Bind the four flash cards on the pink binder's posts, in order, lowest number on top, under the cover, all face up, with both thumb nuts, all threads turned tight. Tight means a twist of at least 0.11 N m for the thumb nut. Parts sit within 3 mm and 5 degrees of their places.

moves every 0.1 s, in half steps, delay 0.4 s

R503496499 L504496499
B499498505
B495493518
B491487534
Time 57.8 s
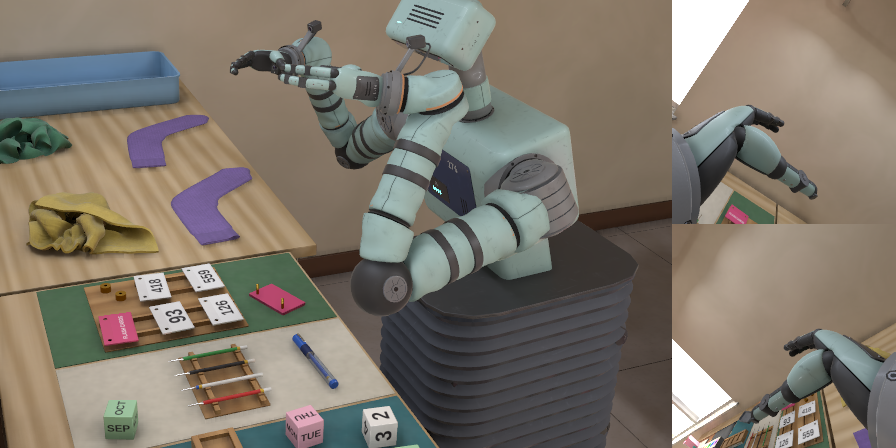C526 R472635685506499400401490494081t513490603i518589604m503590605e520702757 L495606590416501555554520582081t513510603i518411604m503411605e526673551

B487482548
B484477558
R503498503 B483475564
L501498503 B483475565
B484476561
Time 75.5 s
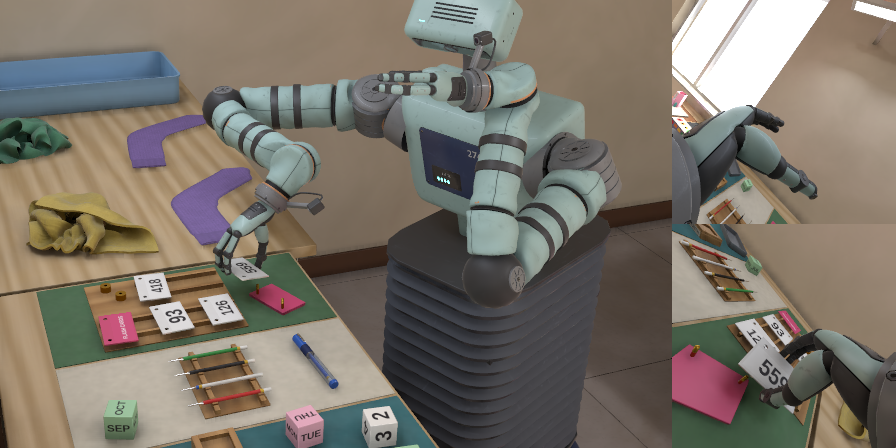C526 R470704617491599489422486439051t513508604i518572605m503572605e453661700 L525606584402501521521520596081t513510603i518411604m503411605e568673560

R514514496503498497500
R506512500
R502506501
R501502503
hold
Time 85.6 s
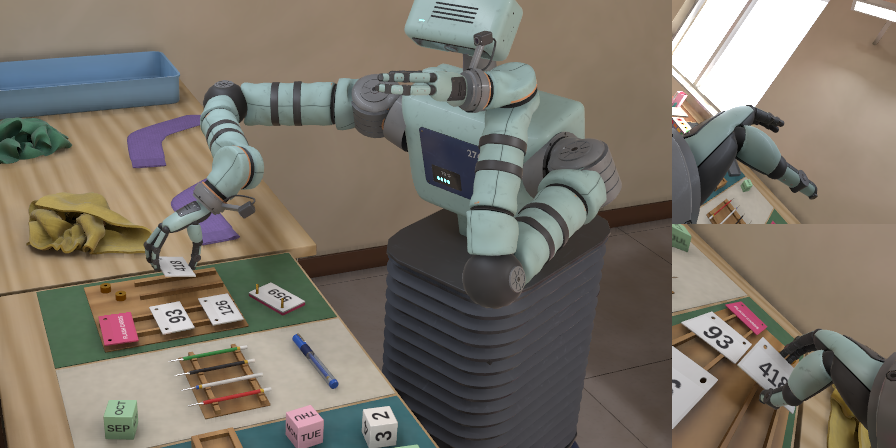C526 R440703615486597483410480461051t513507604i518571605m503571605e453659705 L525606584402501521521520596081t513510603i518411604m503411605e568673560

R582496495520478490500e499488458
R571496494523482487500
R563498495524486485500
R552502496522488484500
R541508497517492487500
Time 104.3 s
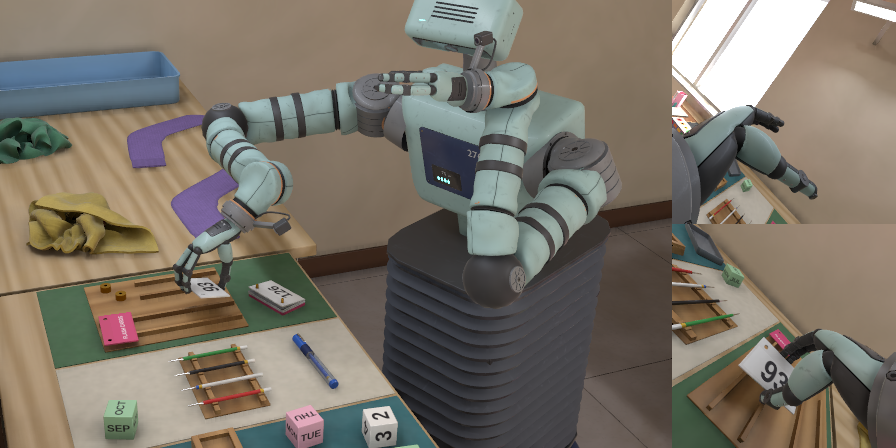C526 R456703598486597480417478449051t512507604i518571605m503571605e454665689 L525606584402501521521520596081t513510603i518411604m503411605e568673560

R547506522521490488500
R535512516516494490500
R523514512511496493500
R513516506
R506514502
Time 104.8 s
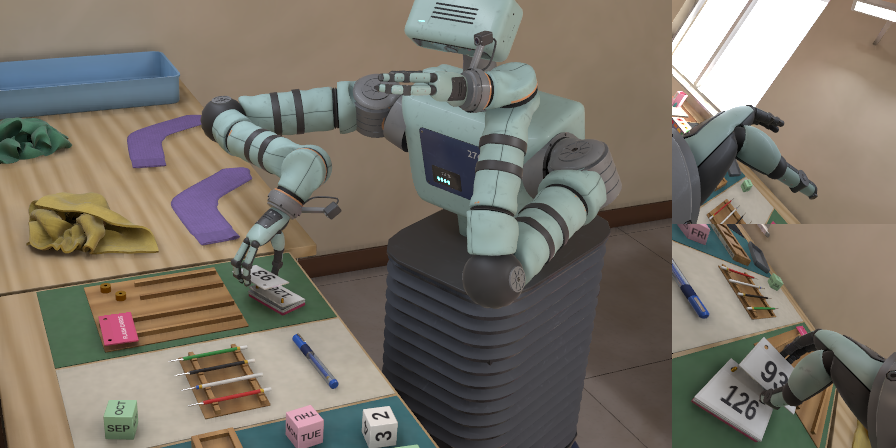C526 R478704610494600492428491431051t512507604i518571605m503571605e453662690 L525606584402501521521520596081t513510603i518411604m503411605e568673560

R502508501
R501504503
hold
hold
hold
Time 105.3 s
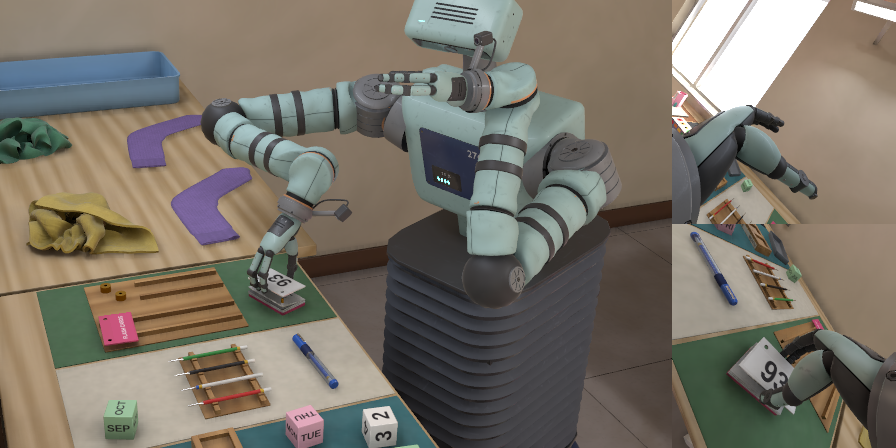C526 R483708612500600500430500429051t512507604i518571605m503571605e454663688 L525606584402501521521520596081t513510603i518411604m503411605e568673560

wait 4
R503500499499502502500t501505500
R504502499501502503500
R504504499
hold
R502500501500502500500
hold
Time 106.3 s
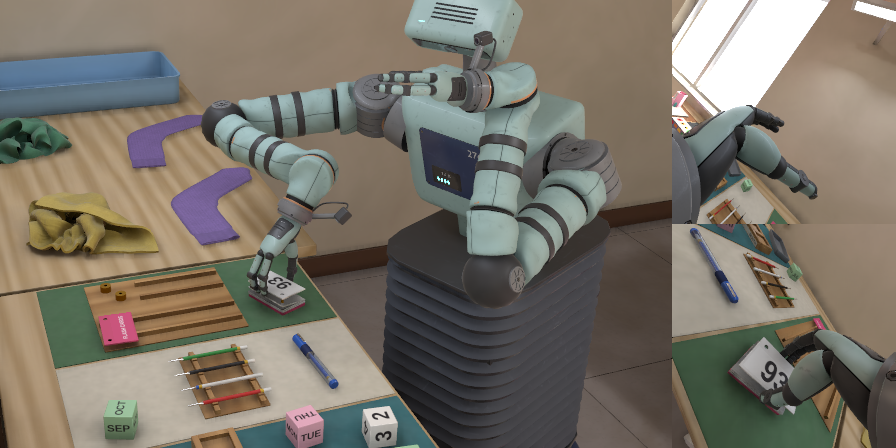C526 R483709612499600500430499429051t512507604i518571605m503571605e454664688 L525606584402501521521520596081t513510603i518411604m503411605e568673560

hold
hold
R501498503
R501500503500498500500
R501502503
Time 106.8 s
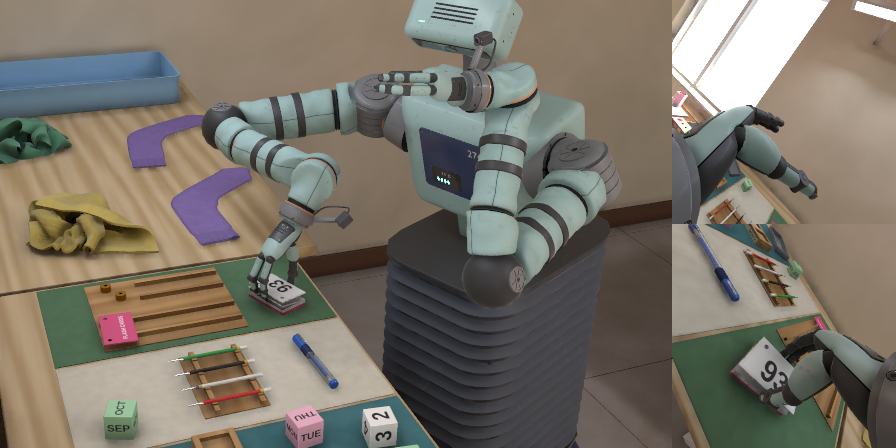C526 R483711612499600501429500430051t513507605i518571605m503571605e454664687 L525606584402501521521520596081t513510603i518411604m503411605e568673560

R502504501
R502506501
R502508501
R502506501
R501504503
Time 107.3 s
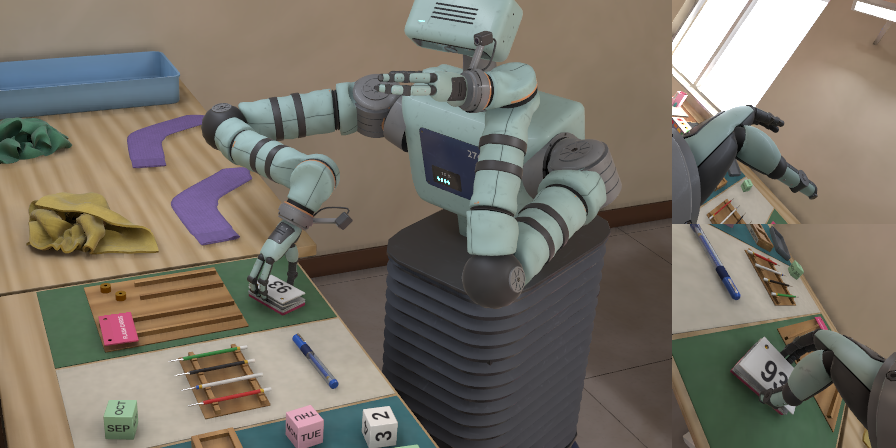C526 R483711612499600501429500429051t513507605i518571605m503571605e454665687 L525606584402501521521520596081t513510603i518411604m503411605e568673560

hold
R502498501
hold
Rt499504500i500497500
hold
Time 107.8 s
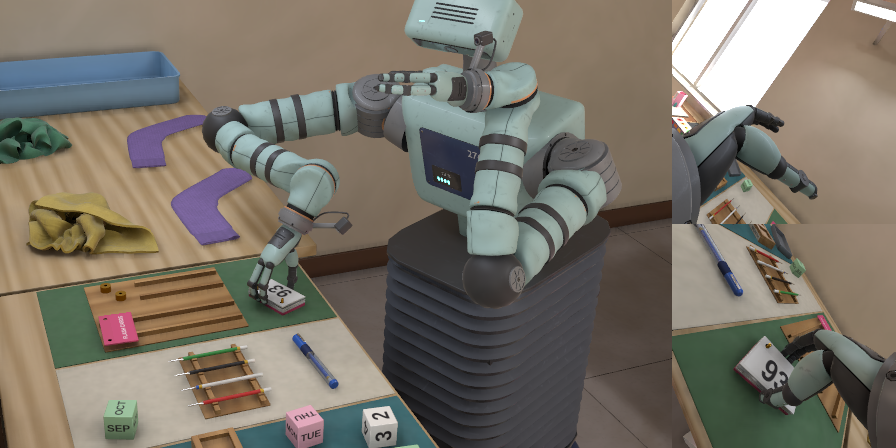C526 R483714612499600501429500429051t513507605i518571605m503571605e454666688 L526606584402501521521520596081t513510603i518411604m503411605e568673560

hold
Rt500502500i500498500m500499500
Rt501500500i499500500m500499500
Rt500499500i500501500m500501500
Rt500498500i500502500m500502500
Rt500498500i500503500m500503500
Rt500497500i500503500m500504500
Ri500503500
hold
R502490501
R502480501
R502468501499500502500
R498458499497502503500
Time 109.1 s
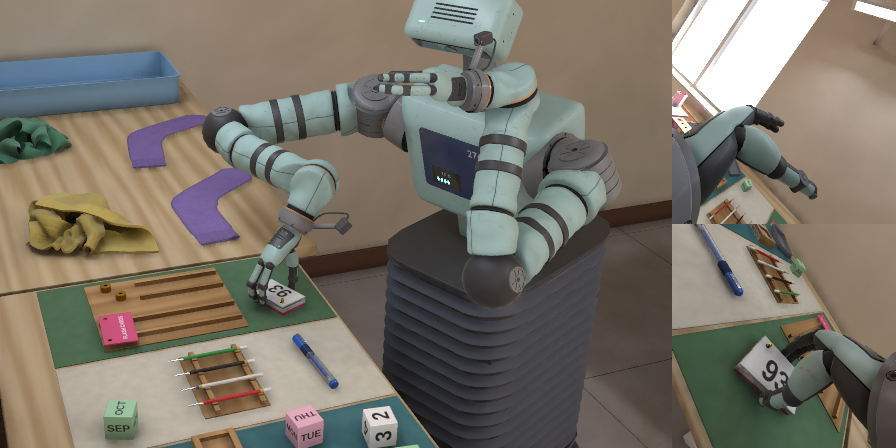C526 R483714612499600501429500429059t513504604i518575605m503575605e454667688 L525606584402501521521520596081t513510603i518411604m503411605e568673560

R489456496489504507500
R476460490481504513500
R463470484475508517500
R453484478473510518500
R442494472472512516500
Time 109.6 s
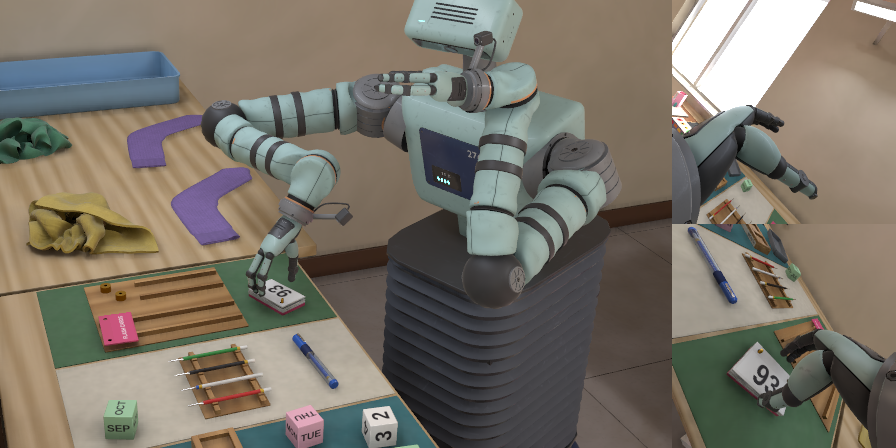C526 R483708612498600500429498430060t513503604i518575605m503576605e454663687 L525606584402501521521520596081t513510603i518411604m503411605e568673560

R433498467470514515500
R426498463473516512500e502518507
R417498458477518507500e503512497
R412496454485520499500e503504484
R410496453497520491500e504496468
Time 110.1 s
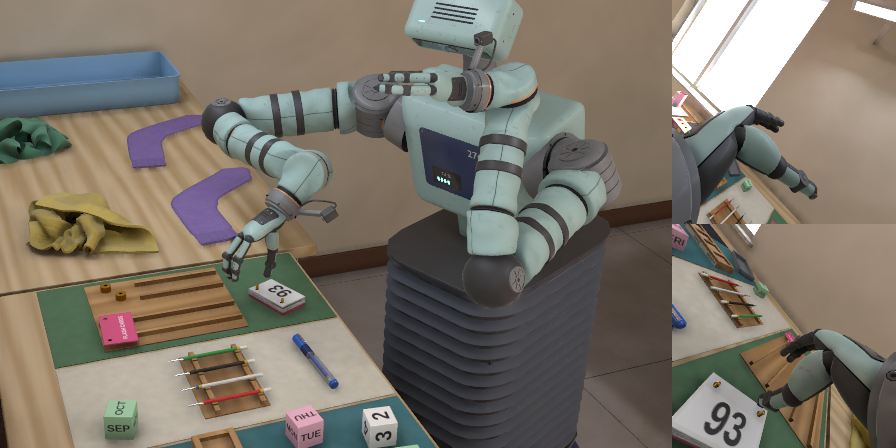C526 R471702606483596479426473439060t513503604i518576605m503576605e453664692 L525606584402501521521520596081t513510603i518411604m503411605e568673560

R413496452508518484500e504490455
R418494456515518480500e509484442
R425494458521516480500
R435494462524512478500
R446496467523510480500
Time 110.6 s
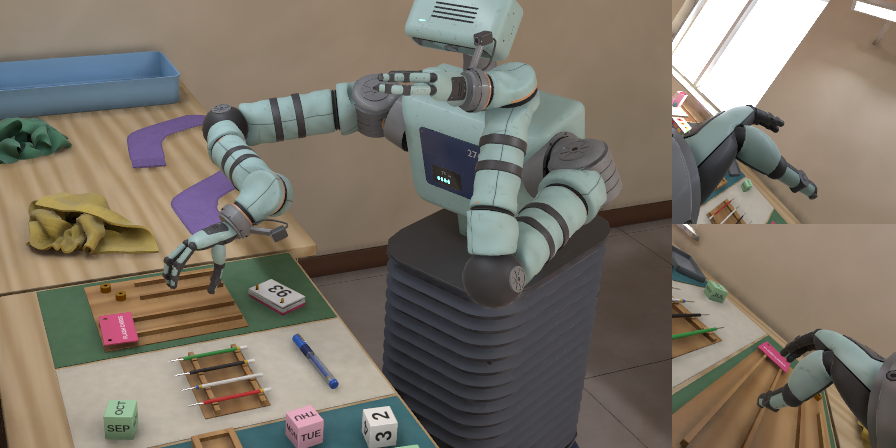C526 R447702594476592468417463458060t513503604i518576605m503576605e454666690 L525606584402501521521520596081t513510603i518411604m503411605e568673560

R454500472523508482500
R465508480517506487500
R475514485511504493500
R485518493506502496500
R497516497503500499500
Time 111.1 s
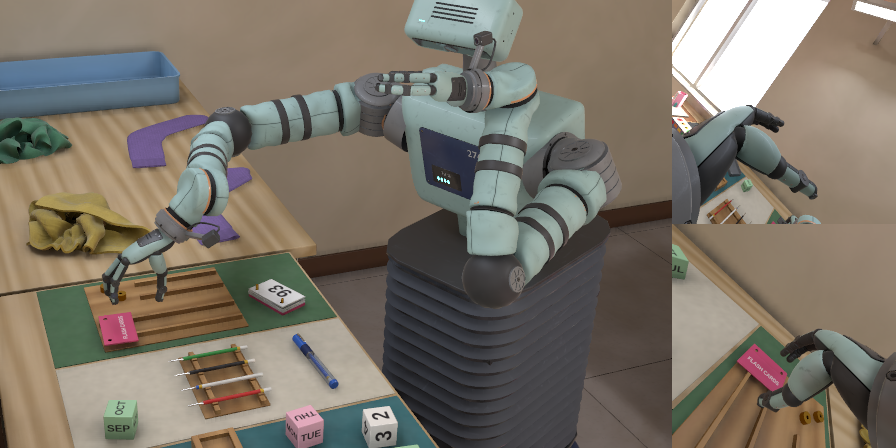C526 R427702584492599490407488465060t513503604i518576605m503576605e458662672 L525606584402501521521520596081t513510603i518411604m503411605e568673560

R502512501
R501508503
hold
R504500501
hold
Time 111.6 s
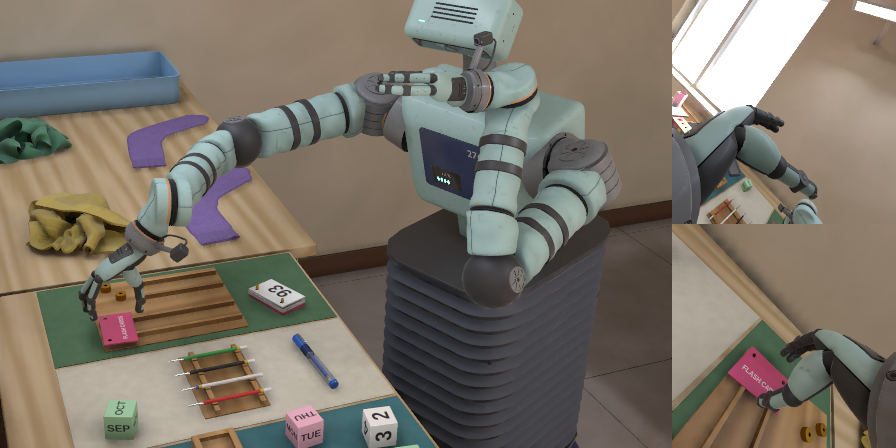C526 R420706580500600500405500467060t513503604i518576605m503576605e463662661 L525606584402501521521520596081t513510603i518411604m503411605e568673560

hold
hold
R501496503
hold
hold
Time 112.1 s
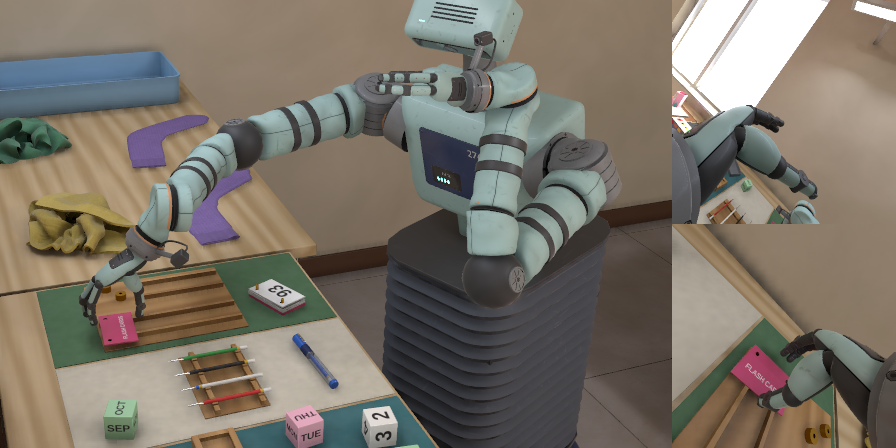C526 R420708580499600500406499467060t513503604i518576605m503576605e463663661 L525606584402501521521520596081t513510603i518411604m503411605e568673560

hold
hold
R503496503
hold
R503496503
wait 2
R503506503
R503516505
R503520503
R503516503
R503510503498500499500
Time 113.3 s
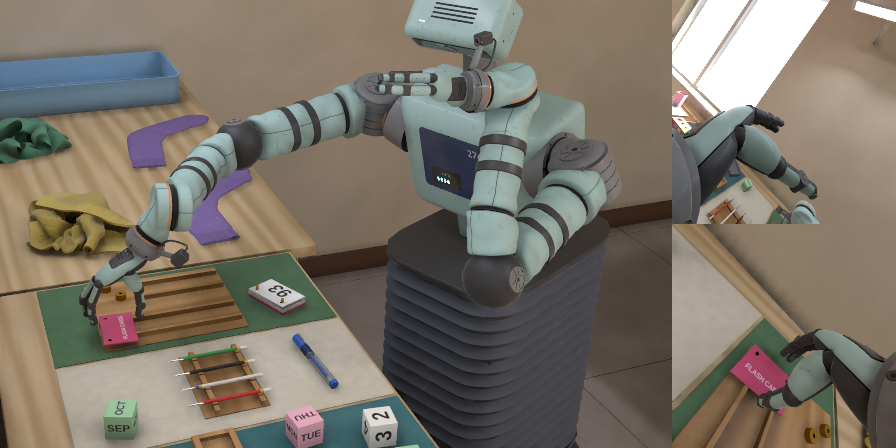C526 R420708580499600500406499467060t513503604i518576605m503576605e463663661 L525606584402501521521520596081t513510603i518411604m503411605e568673560

R502504501
R502500501
R503498503
hold
hold
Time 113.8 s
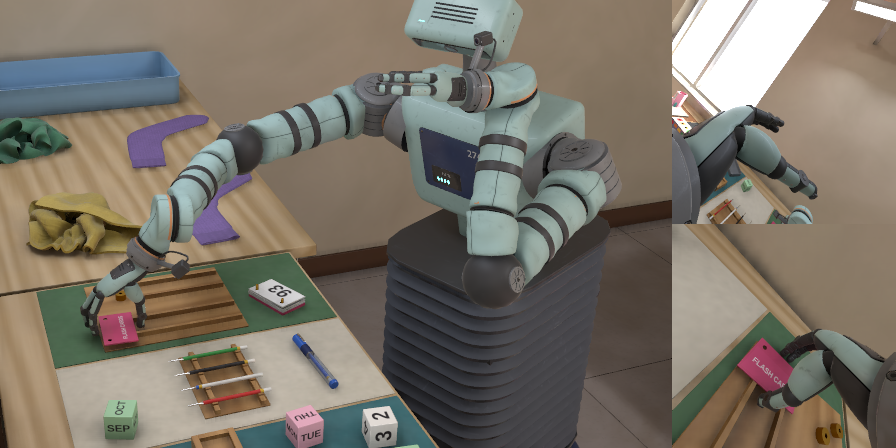C526 R420713580500600499406499467060t513503604i518576605m503576605e463665661 L525606584402501521521520596081t513510603i518411604m503411605e568673560

Rt500503500i500498500m500497500
Rt500505500i500496500m500495500
Rt500505500i500496500m500495500
Rt500504500i500496500m500496500
Ri500499500m500499500
Rt500504500i500499500
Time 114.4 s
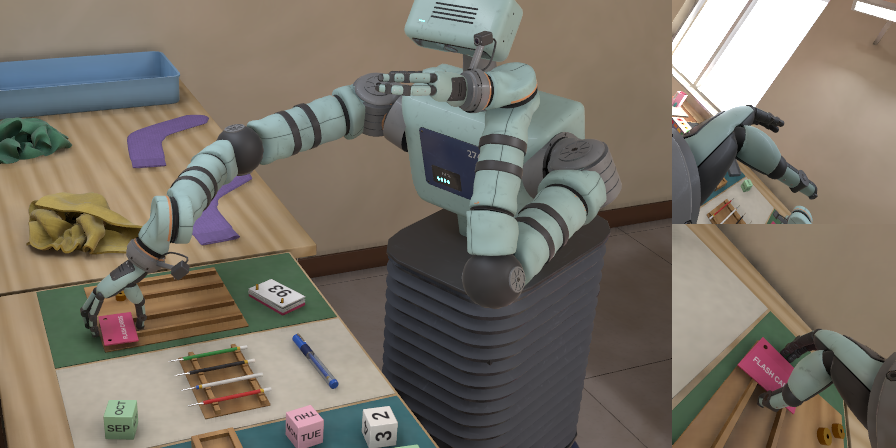C526 R420714581500600499406499467058t513504604i518575605m503575605e463666661 L525606584402501521521520596081t513510603i518411604m503411605e568673560

Ri500498500m500499500
R504488501
R504478501t500504500m500498500
R503466503
R506456506497500501500
R519452513489496509500
R534458520480494515500e468490557
